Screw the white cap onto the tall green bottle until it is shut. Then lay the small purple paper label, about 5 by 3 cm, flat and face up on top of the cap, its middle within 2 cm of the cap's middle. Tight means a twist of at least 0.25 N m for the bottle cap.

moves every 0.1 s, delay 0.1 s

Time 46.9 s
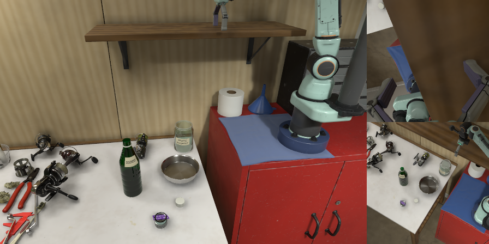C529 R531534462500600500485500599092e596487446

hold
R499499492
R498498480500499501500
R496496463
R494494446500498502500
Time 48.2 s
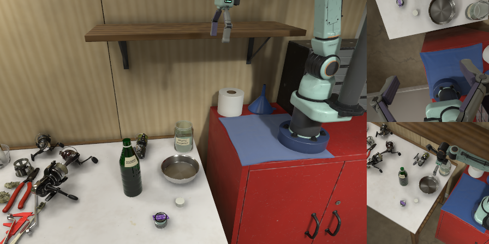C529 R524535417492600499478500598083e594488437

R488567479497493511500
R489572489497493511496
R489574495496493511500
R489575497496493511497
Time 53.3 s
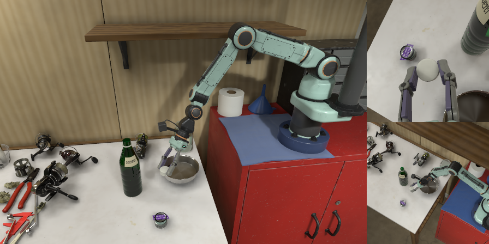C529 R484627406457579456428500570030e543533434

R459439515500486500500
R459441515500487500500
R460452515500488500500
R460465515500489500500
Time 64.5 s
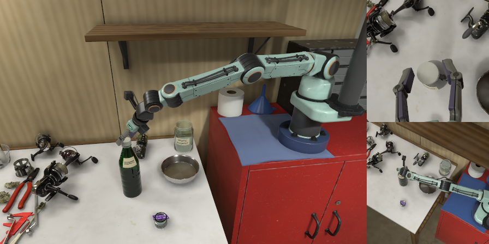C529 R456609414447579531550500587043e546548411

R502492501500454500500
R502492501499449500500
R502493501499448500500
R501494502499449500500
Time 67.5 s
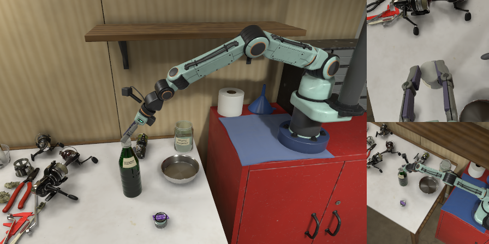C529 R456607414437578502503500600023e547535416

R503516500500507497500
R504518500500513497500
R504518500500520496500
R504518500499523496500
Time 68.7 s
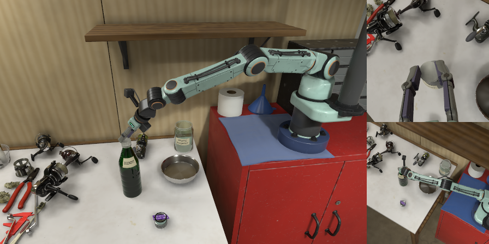C529 R456607414446578532552501586024e546548411

R505518501499514497500
hold
hold
R505518501
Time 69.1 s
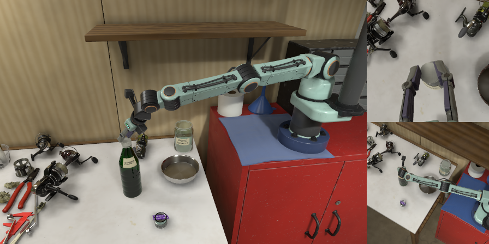C529 R456607414452578540565501576023e544560413

hold
hold
R503510501499501498503
R500502501498499498500
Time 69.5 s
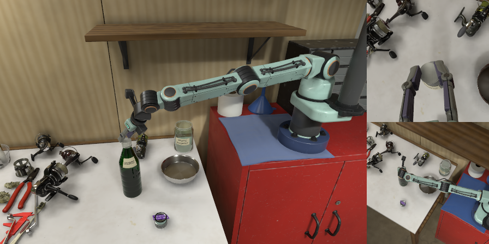C529 R456607413452578541566501576023e544561414

R499498501498494499500
R499496502499487499497
R500495501500479500500e506447494
R500495500501471500500
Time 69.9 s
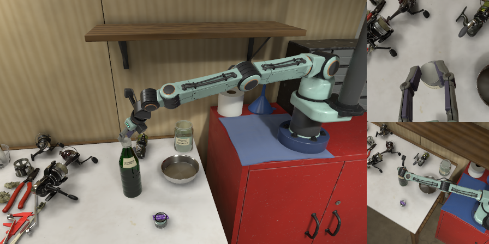C529 R456607414451579537562501579026e545556412

R501497500501463500500
R502498499501459500500
R502499500500457500500
R502500500499456500500
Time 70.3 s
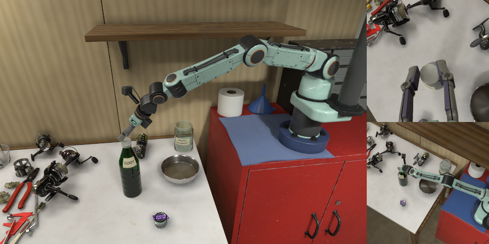C529 R456606414440579515524499597026e546536417

R501500501499457500500
R501499501499458500500
R501499501500462500497
R501499502500473500500
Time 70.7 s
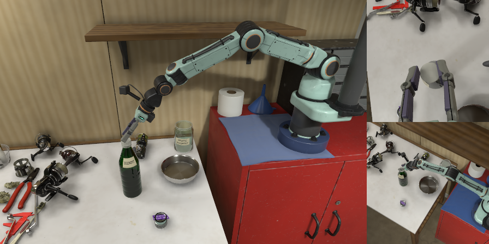C529 R456606414440579489482500598026e545533424

hold
hold
hold
hold
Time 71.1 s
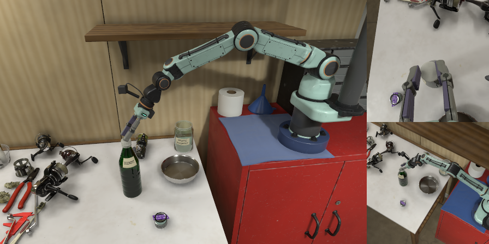C529 R456606415444579476460500592023e544534429

hold
hold
R500502499
R500504499
R500507499
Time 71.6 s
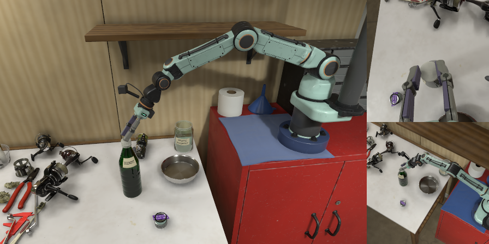C529 R456606415444579476460500592023e544534429

R501509500
R501510500
R503512501500500499500
R503513501
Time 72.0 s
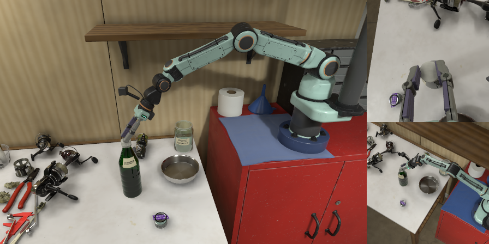C529 R456607414443578475460500592023e543535429

R503514501
R503514501501500497497
R503514501501500497508
hold
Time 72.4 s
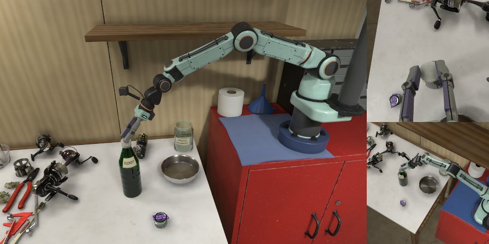C529 R456607414443578475460500592024e543535429

R503514501501500497490
R503514501501500497490
R503514501501500497490
R503515501501500497505
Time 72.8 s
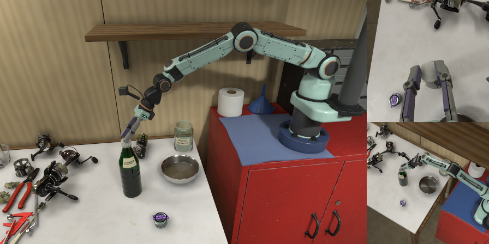C529 R456607415443578475460500592018e543535429

R503515500501500498506
hold
hold
R503513501
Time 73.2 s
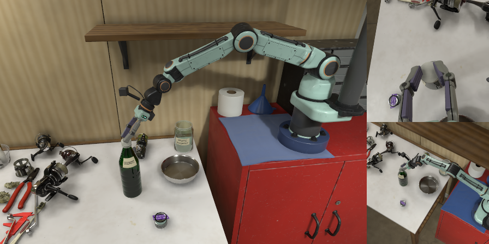C529 R456608414442578475460499592025e543535429

hold
R503513501501500497493
hold
hold
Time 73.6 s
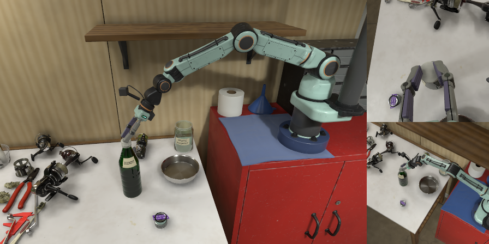C529 R456608414442578475460499592022e543535429

hold
R504516501501505497500
R504518500501511497500
R504518500500515497500
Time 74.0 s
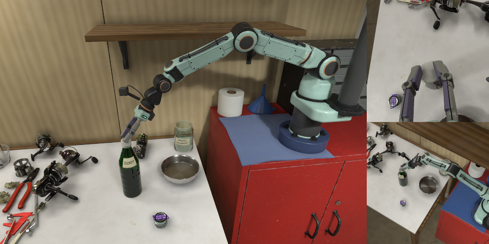C529 R456607414442578476462499592022e543535429

R504518500500517496500
R504518501500518496500
R505518501500519496500
R505518500500519496500
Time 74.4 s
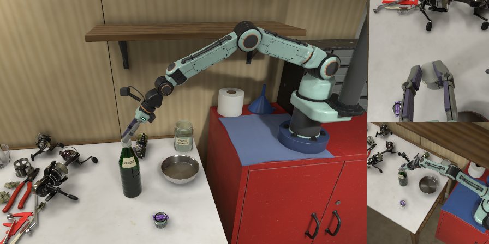C529 R456608414438578486478499598022e545534425

R505518500500518496500
R505518500500513496500
hold
hold
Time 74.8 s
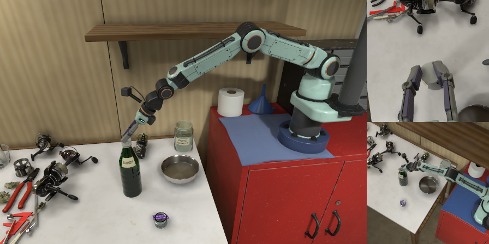C529 R456608414437577497495499600022e546534422

hold
hold
R505520500
R505520500499502496500
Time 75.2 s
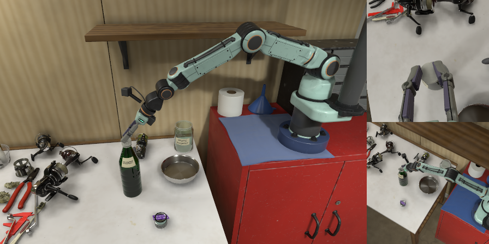C529 R456608414437577498496499600022e546534421

R505521500499505495500
R505521500499508495500
R505521500500509495500
R505521500500509496500
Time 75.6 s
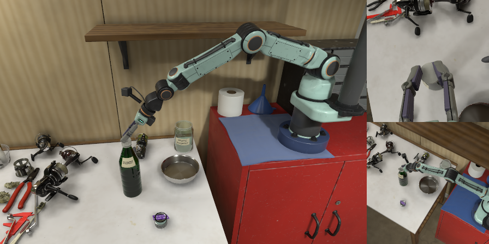C529 R456608414437577500501500600022e546534421

R506520500500507496500
hold
hold
hold
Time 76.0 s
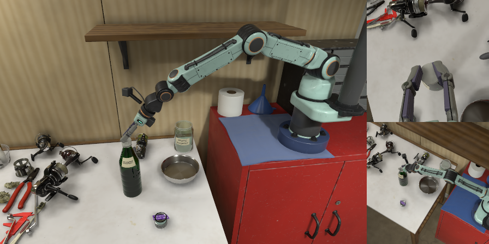C529 R456608414436577505507500600022e546535419

R505520499499501495500
hold
hold
hold
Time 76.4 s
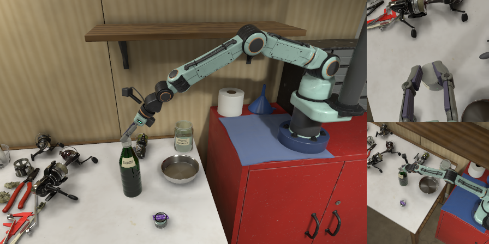C529 R456608414437577505508500600022e546535419

R505510499499500496503
R505501497
R511494487499499496500
R518491475500498497503
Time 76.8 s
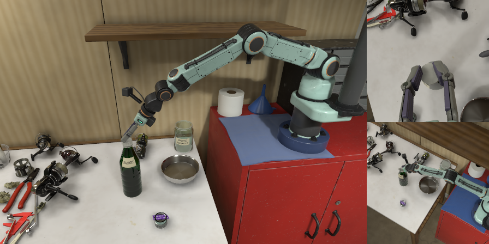C529 R457607414438578505508500600025e546534419

R527497462500496497500
R533510455500494496500e515490475
R534528455500493495500
R532543459500492495504
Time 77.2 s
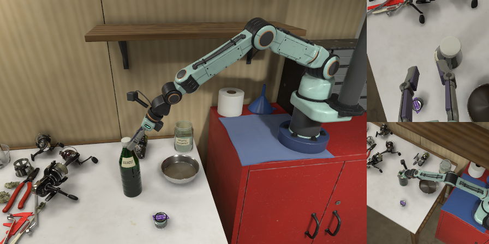C529 R465608402441581502503500600029e550530414

R531552462500492495500
R530556464500492495500
R529557465500492495500
R528558467500492495503
